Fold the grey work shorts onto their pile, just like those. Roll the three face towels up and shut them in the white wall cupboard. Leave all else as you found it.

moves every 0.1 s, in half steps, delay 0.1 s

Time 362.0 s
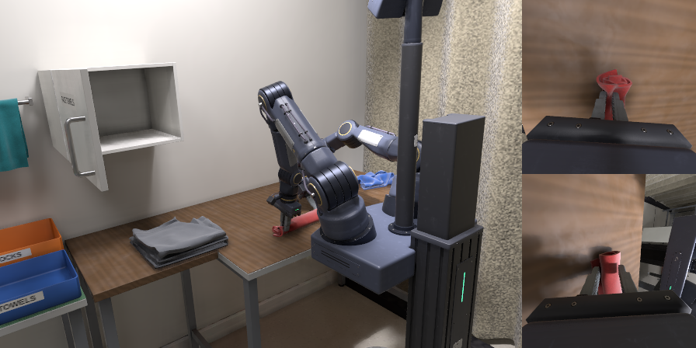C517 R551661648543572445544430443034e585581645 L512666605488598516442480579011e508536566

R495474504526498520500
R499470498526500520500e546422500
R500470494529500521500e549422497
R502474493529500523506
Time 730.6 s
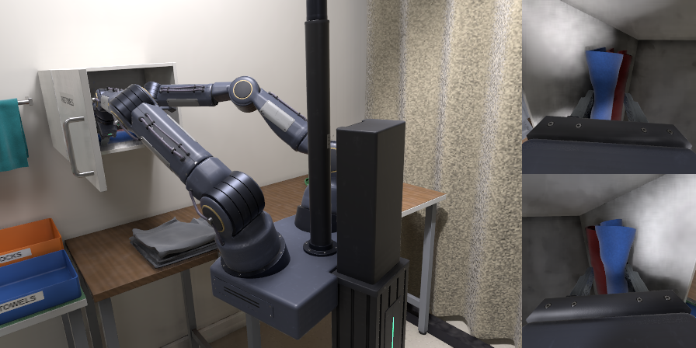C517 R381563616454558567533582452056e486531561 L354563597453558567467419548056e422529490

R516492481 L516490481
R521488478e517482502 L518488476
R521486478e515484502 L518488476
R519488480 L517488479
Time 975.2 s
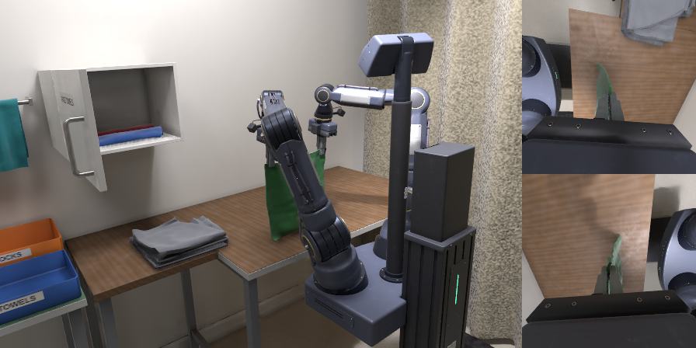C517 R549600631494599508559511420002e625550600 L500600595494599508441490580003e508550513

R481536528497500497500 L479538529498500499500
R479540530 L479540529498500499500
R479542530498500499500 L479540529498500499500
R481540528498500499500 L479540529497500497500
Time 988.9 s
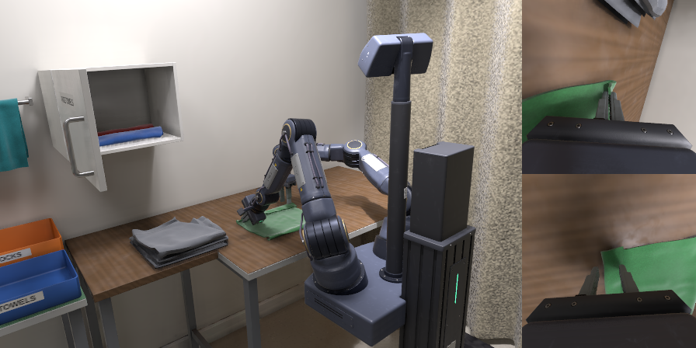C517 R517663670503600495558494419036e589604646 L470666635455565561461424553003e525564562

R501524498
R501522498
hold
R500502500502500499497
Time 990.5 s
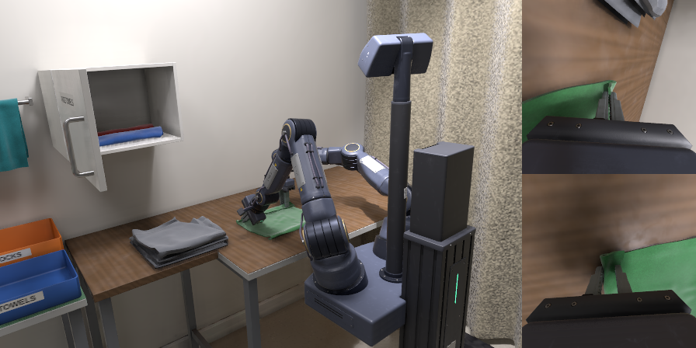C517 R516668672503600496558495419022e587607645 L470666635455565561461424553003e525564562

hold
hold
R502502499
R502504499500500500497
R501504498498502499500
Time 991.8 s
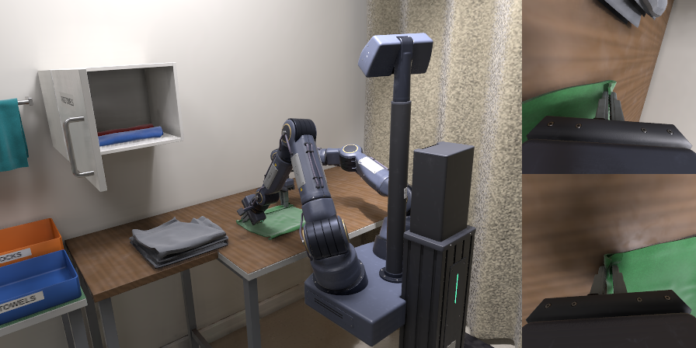C517 R516668672505600493557491418010e585608645 L470666635455565561461424553003e525564562

hold
hold
R501502498500500500497
Le515504510
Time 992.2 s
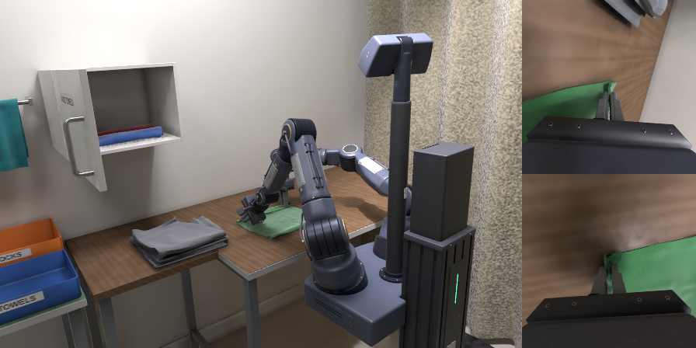C517 R516668672505600492557491419007e585608645 L470666635455565561461424552003e525564562

Le525506516
Le529508517
Le529510515
Le529512515
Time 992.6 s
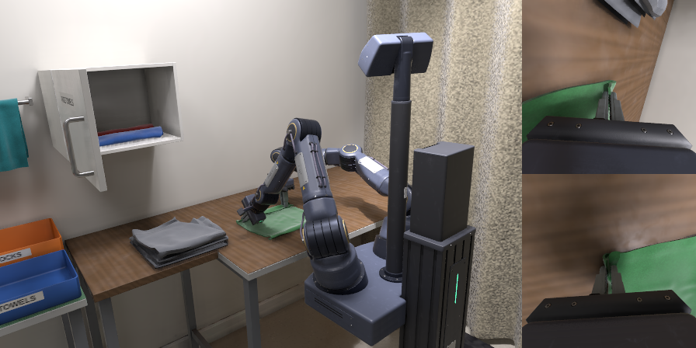C517 R516668672505600492557491419007e585608645 L470666635455565561461424553003e531565565

Le529512515
Le529512517
Le523510515
hold
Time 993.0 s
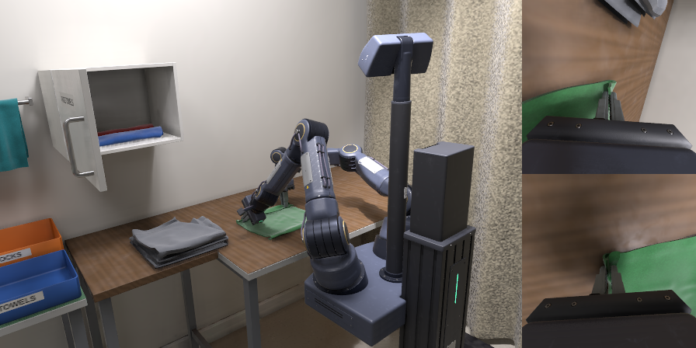C517 R516668672505600492557491419007e585608645 L471666635455565561461424553003e536567568

hold
hold
L499500498500500500512
hold
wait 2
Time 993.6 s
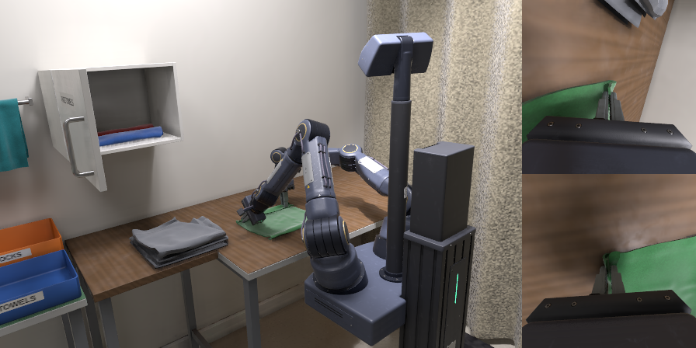C517 R516668672505600492557491419007e585608645 L470666635455565561461424552010e537567568

L501498498
hold
L501500498
L499496502
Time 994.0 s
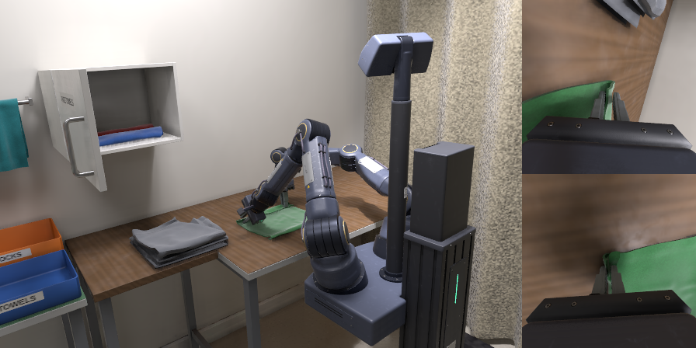C517 R516668672505600492557491419007e585608645 L470665635455565561461424552014e537567568

L497494503
L497494503
hold
hold
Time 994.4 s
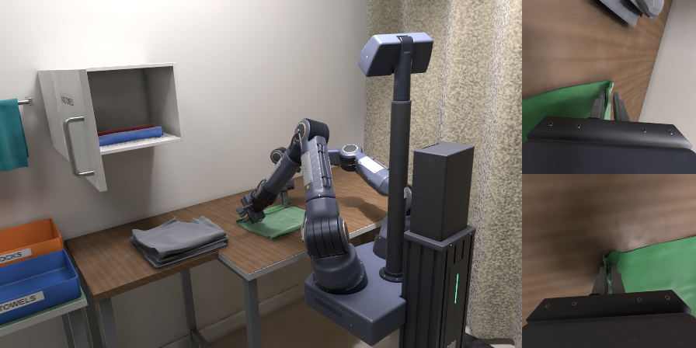C517 R516668672505600492557491419007e585608645 L470665636455565561461424553015e536567567

L504496493498500499500
L513492480490500494500
L521490471484500488500
L518486476479500485500
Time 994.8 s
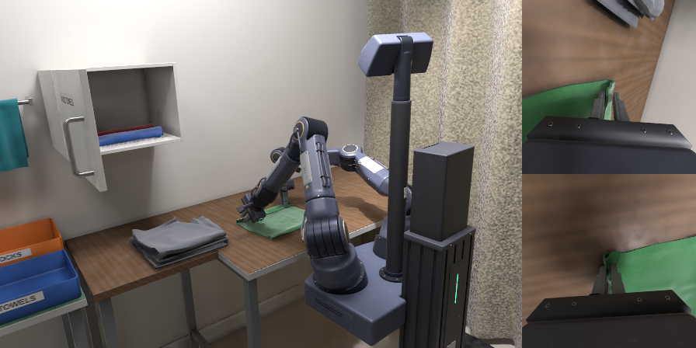C517 R516668672505600492557491419007e585608645 L472664633458571557458429557015e532562562

L509484487477500483500
L504476499474500482500
L503472503474500480500
L504474505474500480500
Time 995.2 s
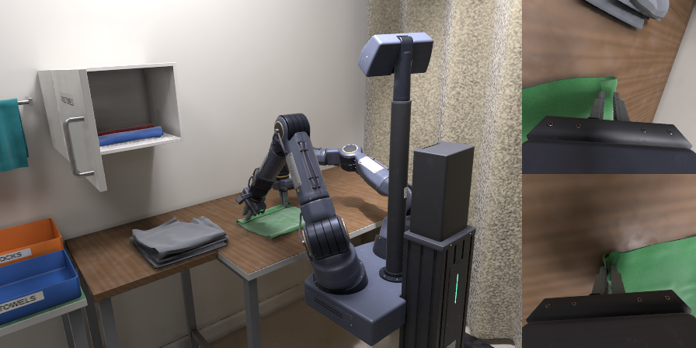C517 R516668672505600492557491419007e585608645 L473659632468584543450446568015e515559551

L504482507472500481508
L502490508471500479500
L500498508471500479500
L498502509471500479500
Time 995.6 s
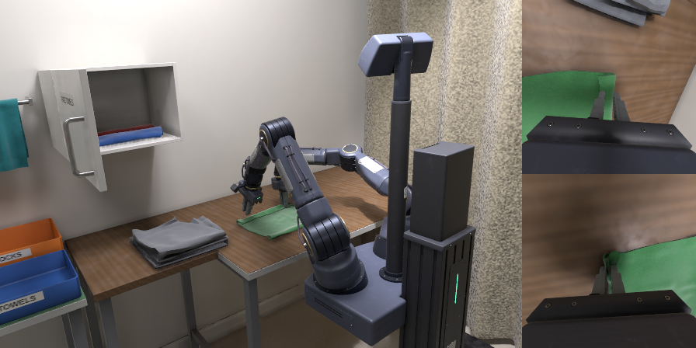C517 R516668672505600492557491419007e585608645 L473657633481595525444468576023e506563553

L499502513472500481500
L496502516474500480500
L494502516474500480500
L490502517472500481500
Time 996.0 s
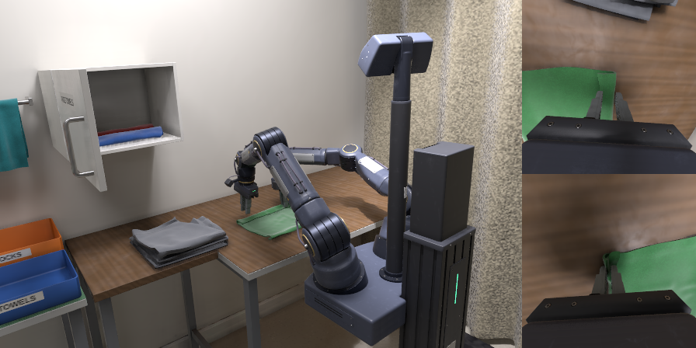C517 R516668672505600492557491419007e585608645 L472658637495600506441492580023e501574563

L493502514477500483500
L498502507487500491500
L500500500497500497500
L501498498
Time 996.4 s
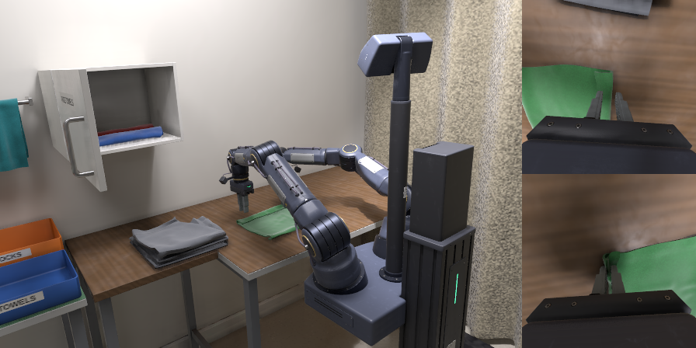C517 R516668672505600492557491419007e585608645 L472658639503600495441506581023e499584570

hold
Le492508500
Le480512495
Le471516491
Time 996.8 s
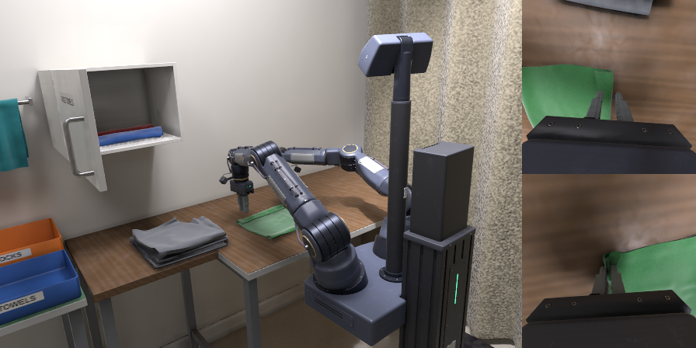C517 R516668672505600492557491419007e585608645 L472658639503600496441505581023e497584569

Le466518490
Le464522491
Le464526491
Le467528492
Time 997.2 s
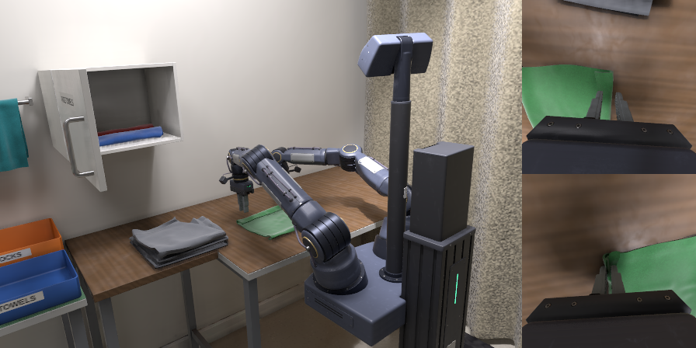C517 R516668672505600492557491419007e585608645 L472658639503600496441505581023e490588566

Le469528494
Le470530496
Le472532497
Le475534499
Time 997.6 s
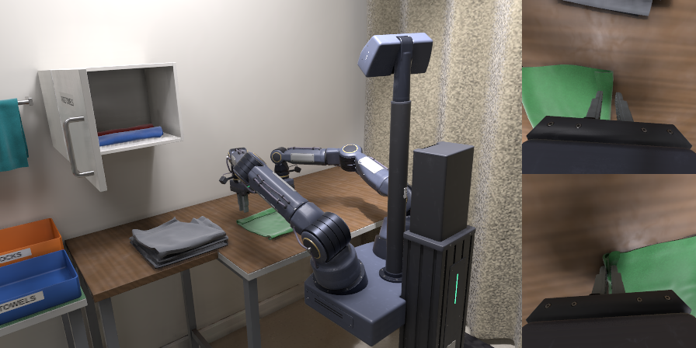C517 R516668672505600492557491419007e585608645 L472658639503600496441505581023e484593564

Le477534498
Le477538500
Le478542504
Le482542503
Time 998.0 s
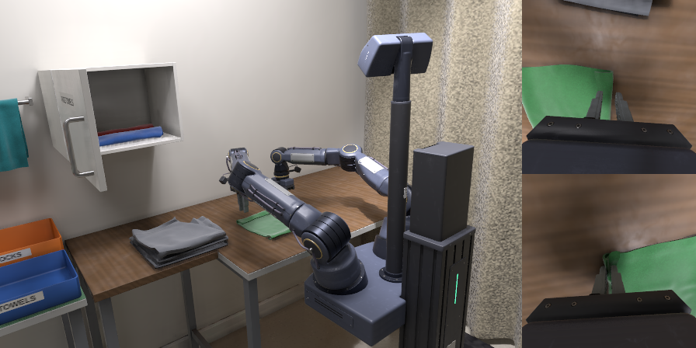C517 R516668672505600492557491419007e585608645 L472658639503600496441505581023e479600563

L499498498
hold
hold
hold
L499508498500498500500
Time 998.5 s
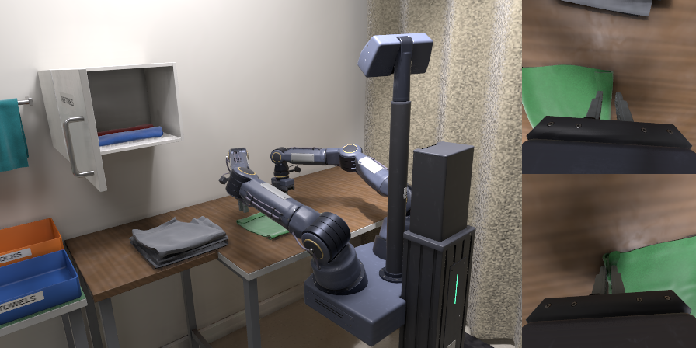C517 R516668672505600492557491419007e585608645 L472658639503600496441505581023e478603563

L498518499498496501500
L498524499
L501524498
L501524498
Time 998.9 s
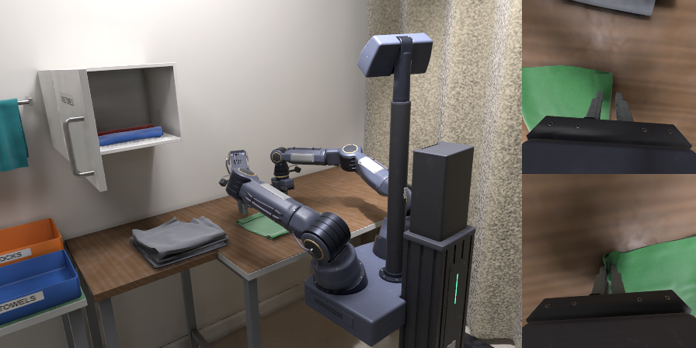C517 R516668672505600492557491419007e585608645 L471662639503600495440506579023e477605564

L501524498
L503522497e492520500
L503522495e491518498
hold
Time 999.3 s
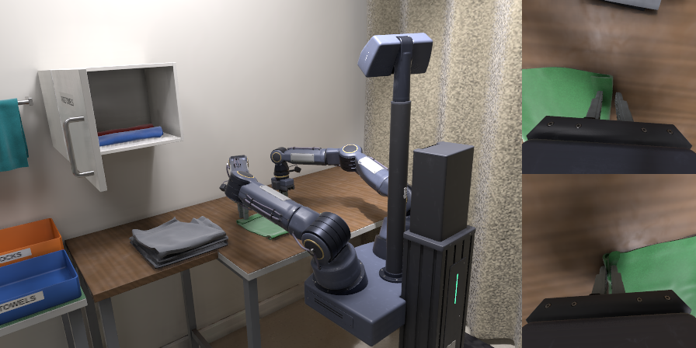C517 R516668672505600492557491419007e585608645 L471667639503600495440506579023e475608563

L501504498500500500497
L502500499499500498500
L502500499497500497500
L502500499497500497497
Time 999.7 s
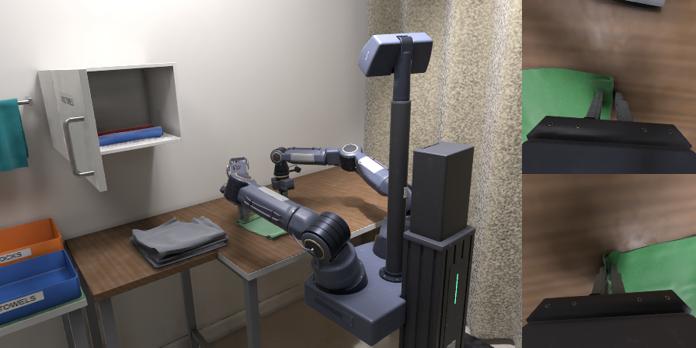C517 R516668672505600492557491419007e585608645 L471668639504600494440507579020e476608564

L501500498498500499500
L499500498498500499497
hold
L501500498500500500497
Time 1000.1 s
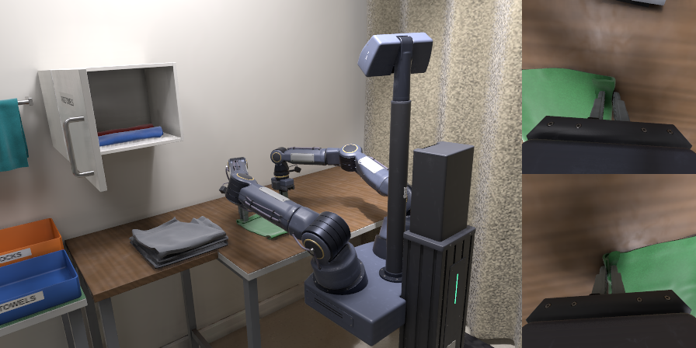C517 R516668672505600492557491419007e585608645 L471668639506600492440510579015e477609565

L501500498
L501500498500500500497
hold
L502500499500500500497
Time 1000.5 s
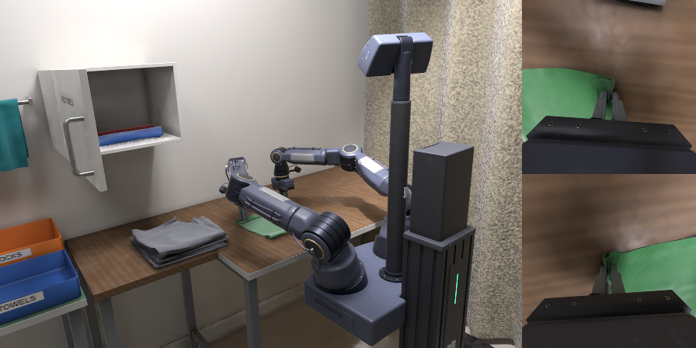C517 R516668672505600492557491419007e585608645 L471668638506600492440510579009e477609565

hold
hold
hold
R502496499510498506500e521498507 L501496498510500508500
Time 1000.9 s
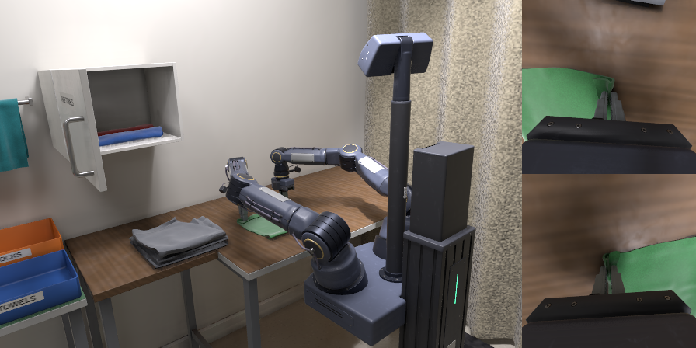C517 R516668672505600492557491419007e585608645 L471668639506600492440510579006e477609565

R504492499518498512500 L501492498519500516500
R505490496523496517500 L501488496524500518500
R503490497523496517500 L503488495523500517497
R503490497523496517500 L503490495523500517500
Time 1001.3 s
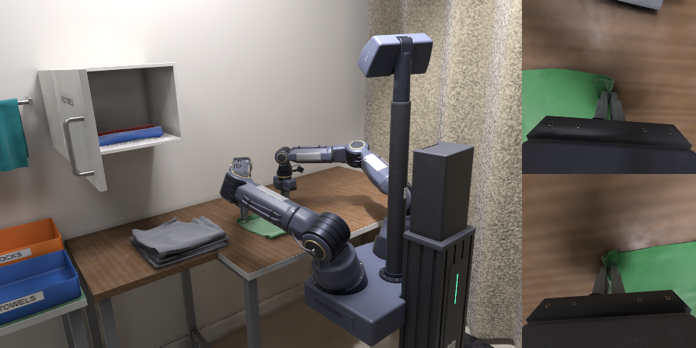C517 R516666672496600506559508420007e594603647 L472666638495600506440492579005e472603556

R503490497523498517500 L503490495523500517500
R505490496523500517500 L503490495523500517507
R505490495524500518500 L505490495523500517507e488480464
R505490495524498518500 L504490493523500517500
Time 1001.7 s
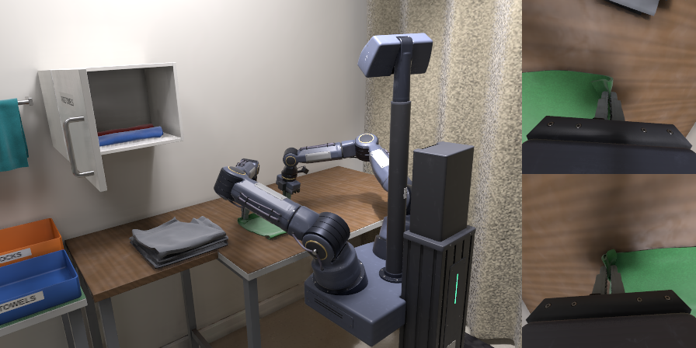C517 R517665671483596523558528423006e603597647 L472665637483596522442472576004e469597548

R505492495521498517500e533482499 L504490493523500517500
R505492495521500517500e531484498 L505490495524500518500
R507490494521500517500e528482495 L505492495521500517500
R506492492523500517500 L504492493521500517500
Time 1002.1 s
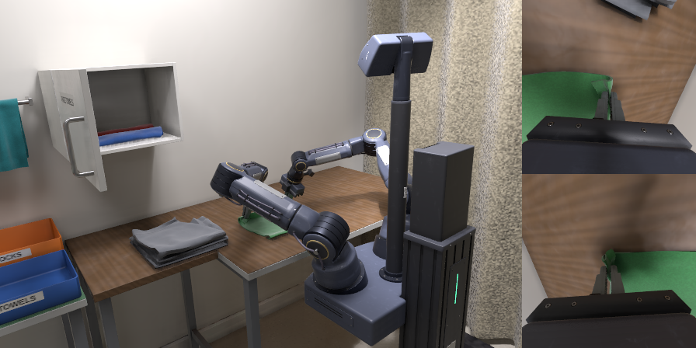C517 R518663670472588537554547430006e610592646 L473663636471588537447453570004e469592541

R505490495523500517500 L504490493523500517500
R505492495523500517500 L506492492524500518500
R507492494523500517500 L506494492523500517500
R506494492524500518500 L507494494523500517500e498498492
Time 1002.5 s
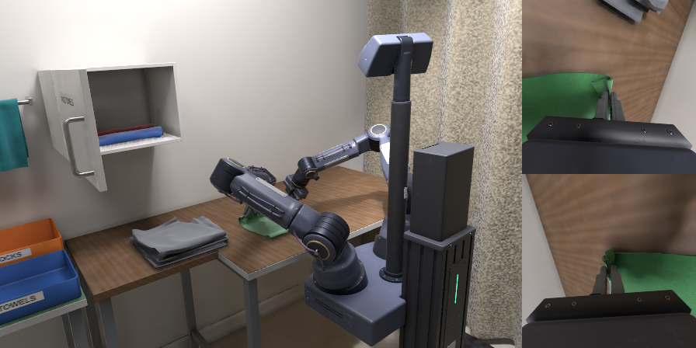C517 R519662669462577551547563439006e614588644 L474662635461577551453436561004e470588538

R505494495524500518500 L504494493523500517500e495506495
R505496495521500517500 L505494495521500517500
R505496495521500517500 L505494495522500519500
R504494493523498517500e508526512 L504496493524498518500
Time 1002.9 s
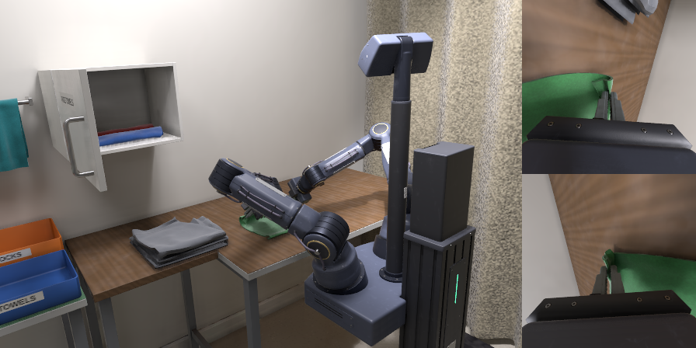C517 R519661668453563562538578450006e616588645 L475661634452563562462422550004e468589537

R505494495523500517500 L506496492523498517500
R508498492520500513500 L508498492518500514500
R509500489513500511500 L509500489513500511500
R511506487503500503500 L510506485503500503500
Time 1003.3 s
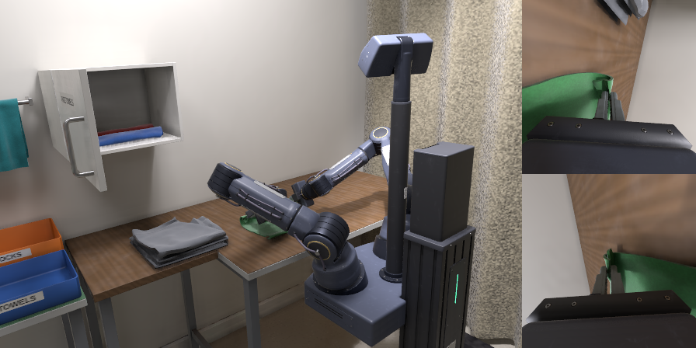C517 R521661667447550569530587461006e617593647 L476661632447549569470413539004e467593538

R512512484495500495500 L514512484495500495500
R514514482489498489500 L514514482487500489500
R514516482484498488500 L516516481484498488500
R514516484484500488500 L516516481484498488500
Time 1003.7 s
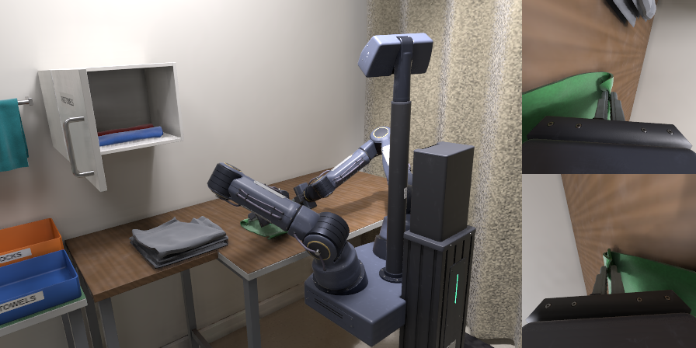C517 R523664663450557565535582455006e618591646 L479664629449557565465418545004e468591537

R514516484485500490500 L514514484485500490500
R509508489490500492500 L509508489490500492500
hold
hold
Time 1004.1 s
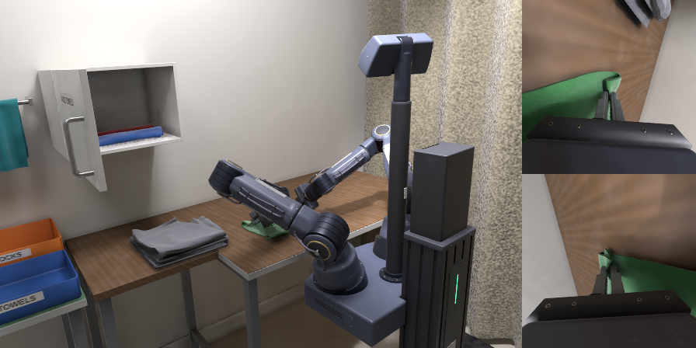C517 R525666661453564560540576449006e618589645 L481666627452564560461423551004e468589537

hold
R502500499500500500510
hold
hold
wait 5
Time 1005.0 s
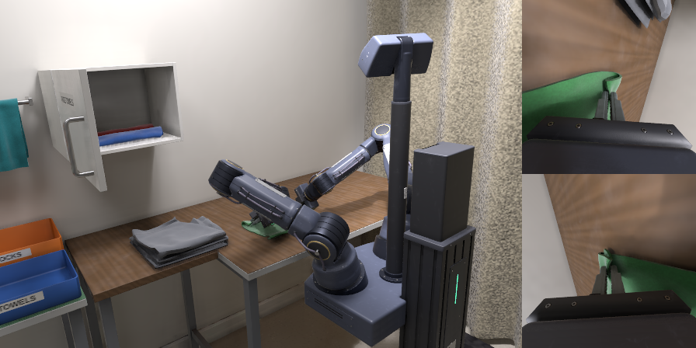C517 R525665662453564561539577450015e618589645 L481666627452564560461423550004e468589537

R499502498
R498498501
R499496502
hold
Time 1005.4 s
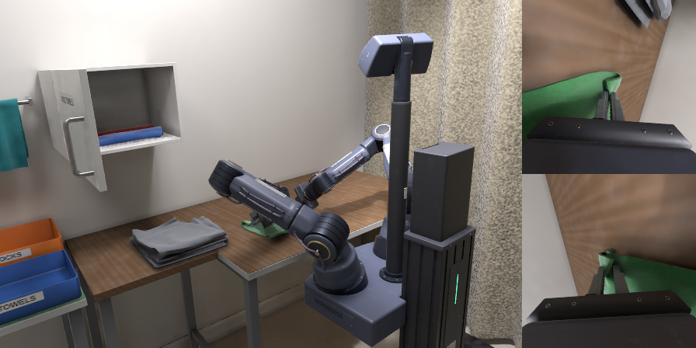C517 R525665662453564560540577449016e618589645 L481666627452564560461423550004e468590537

hold
hold
R506496492497500497500
R515492479489500491500
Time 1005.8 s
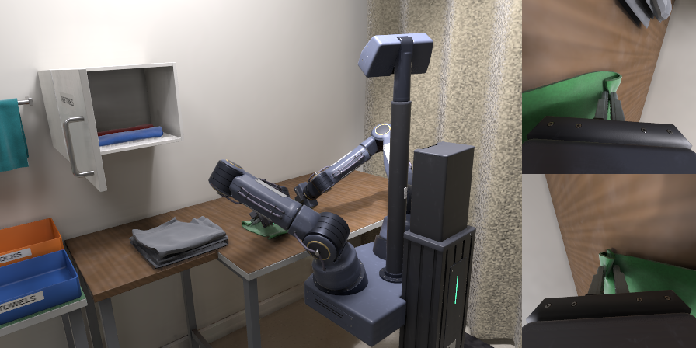C517 R525665662454565560540576449016e618588644 L481666627452564560461423550004e468589537

R518486474482500486500
R511480480477500483500
R504476491476500482500
R499472498474500480500
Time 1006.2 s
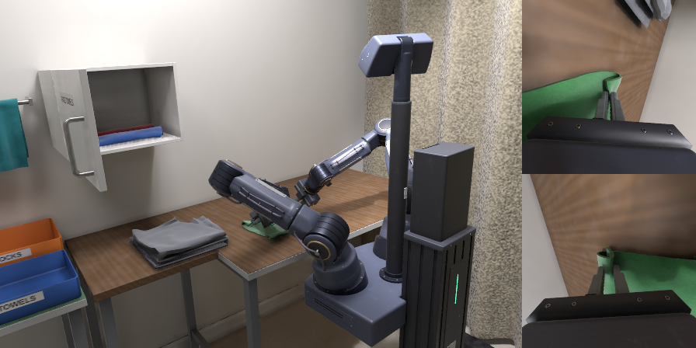C517 R527661658462578549548562438016e619581640 L481666627452564560461423550004e468589537

R496472501471500479500
R494476502472500481500
R494484502472500481511
R495494504473500478500e470530520
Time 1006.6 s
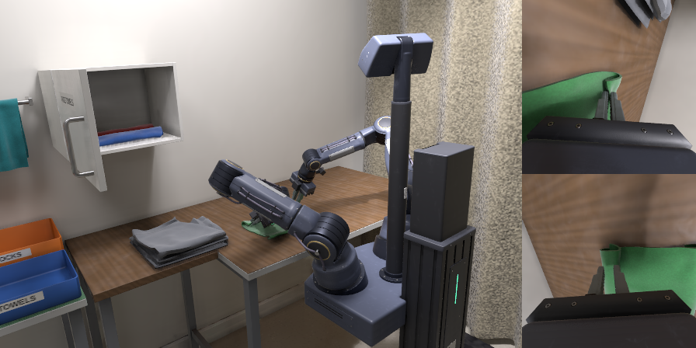C517 R526657659475591533556541428016e617581640 L481666627452564560461423550004e468589537

R493500506473498478500
R492502508473500478500
R491502511474500480500
R489502511474500480500
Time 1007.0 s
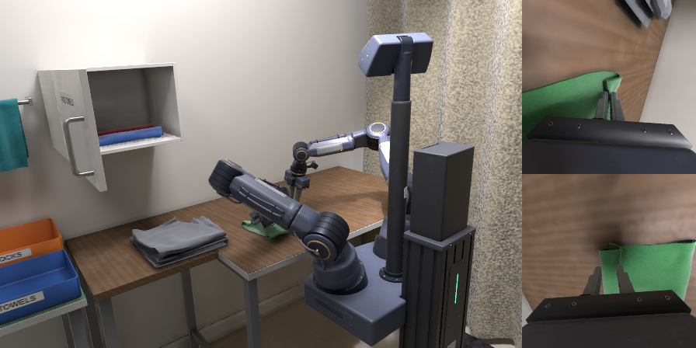C517 R524657661489598514561518423027e608588644 L481666627452564560461423550004e468589537

R488502516473500478500
R488500516473500478500
R489500513479500483500
R495500505
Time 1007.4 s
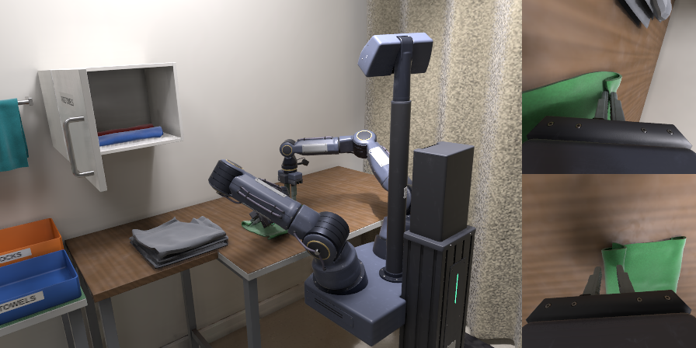C517 R522657664504600496562494422027e595596645 L481666627452564560461423550004e468589537

hold
hold
hold
hold
R501508498498504499500
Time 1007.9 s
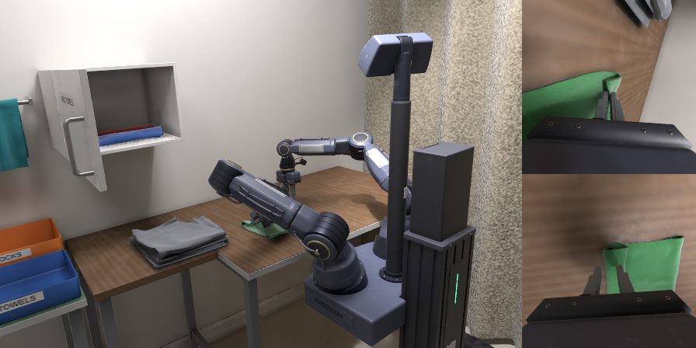C517 R522658664504600495562493422027e594596645 L481666627452564560461423550004e468589537

R503520497495506497500
R503526497495504497500
R503524497496502499500
R503524495498502499500
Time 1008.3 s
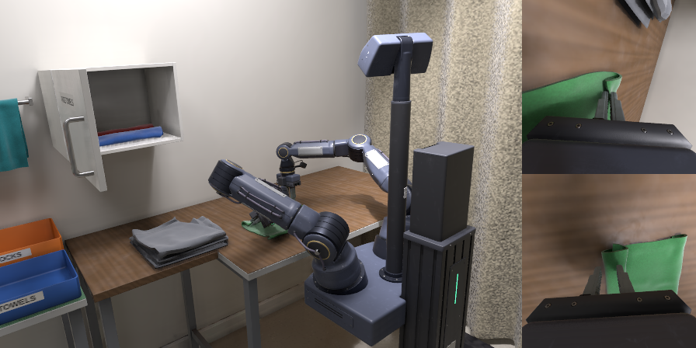C517 R522662664506599492559490420027e593599645 L481666627452564560461423550004e468589537

R503524495
R501524498e500518506
R501522498
R503514497
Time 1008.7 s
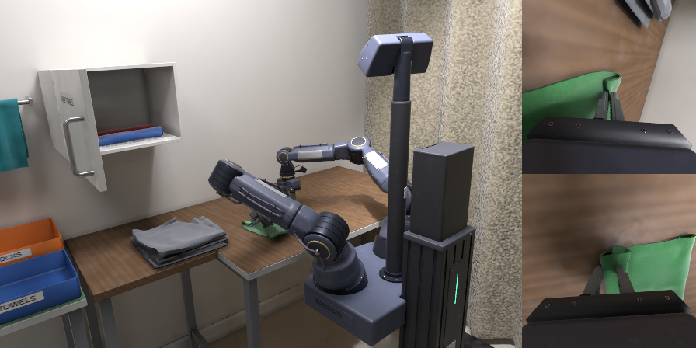C517 R522667663506599491559489420027e594602646 L481666627452564560461423550004e468589537

R503506497500500500497
R502504499
R502504499498500499500
R502504499498500499497
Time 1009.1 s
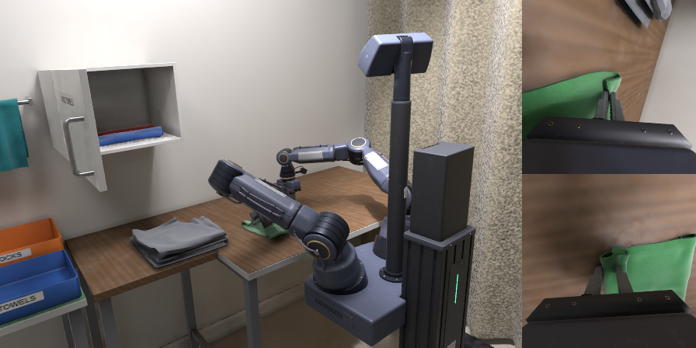C517 R522668663507599490558488420024e593602646 L481666627452564560461423550004e468589537

R502504499497500497500
R502502499497500497497
hold
R502502499500498500497
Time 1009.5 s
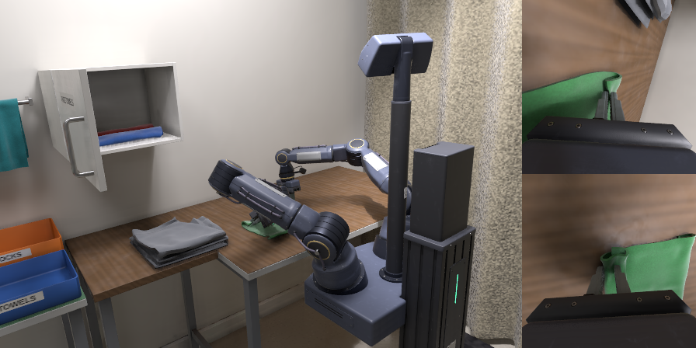C517 R522668663509599488558485420019e592603646 L481666627452564560461423550004e468589537

R502502499500498500500
R502502499500500500497
hold
R502502499500500500497
